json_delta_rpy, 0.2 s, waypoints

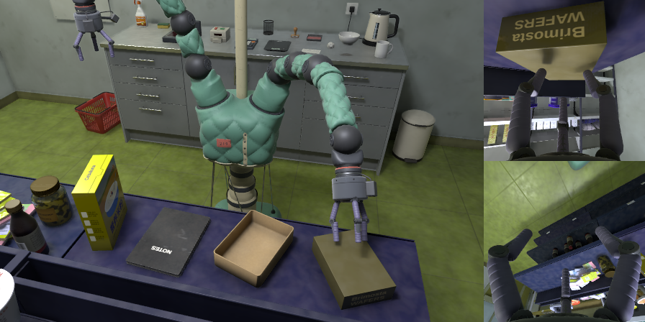R 376 -435 322, 0 0 -100, 0 100 0, 102. L 859 436 84, 69 14 -71, -52 78 -35, 67. Camera 1507 288 743, -80 -15 -57, -18 98 -1

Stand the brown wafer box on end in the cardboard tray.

{"right": {"position": {"x": -0.4, "y": -0.4, "z": -0.3}, "rotation": {"roll": 0.0, "pitch": -0.1, "yaw": 0.0}}, "left": {"position": {"x": 6.4, "y": -1.1, "z": 6.0}, "rotation": {"roll": 9.5, "pitch": 1.1, "yaw": -6.6}}}
